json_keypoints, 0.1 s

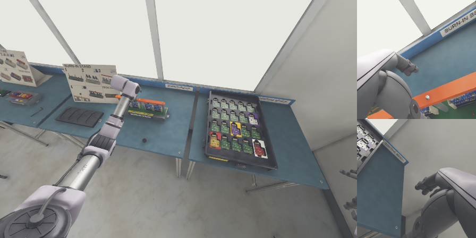R 593 -448 250, 30 -21 -93, 95 12 28, 96, tips 15 -12 123, 26 105 124, 5 106 125, -16 106 122, -40 102 103. L 600 614 171, 4 3 -100, -85 -52 -5, 96, tips 15 12 123, 26 -102 126, 5 -107 125, -11 -40 66, -27 -38 59. Base. Camera 222 39 744, 51 32 -80, 53 -85 0
{"right": {"points": [557.0, -423.4, 361.7, 538.2, -455.0, 233.6, 648.6, -441.4, 266.5], "thumb": [15.0, -12.1, 123.1], "index": [25.9, 105.4, 124.4], "middle": [5.0, 106.3, 125.3], "ring": [-16.1, 106.2, 121.7], "little": [-39.7, 102.0, 103.2]}, "left": {"points": [594.9, 610.9, 291.0, 550.9, 583.8, 168.2, 649.7, 644.1, 174.2], "thumb": [15.0, 12.3, 122.8], "index": [25.5, -101.7, 125.6], "middle": [5.0, -106.5, 125.5], "ring": [-11.3, -39.9, 65.7], "little": [-27.1, -38.0, 59.0]}, "base": [0.0, 0.0, 0.000]}

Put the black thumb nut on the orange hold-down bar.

{"right": {"thumb": [15.0, -12.0, 123.1]}, "left": {"points": [580.3, 600.3, 292.0, 538.5, 573.6, 169.3, 632.7, 633.4, 175.1], "thumb": [15.0, 3.3, 124.8], "index": [25.5, -99.7, 125.6], "middle": [5.0, -102.5, 125.5], "ring": [-11.4, -39.9, 65.8], "little": [-27.4, -38.0, 58.5]}, "base": [0.1, 0.1, 0.000]}
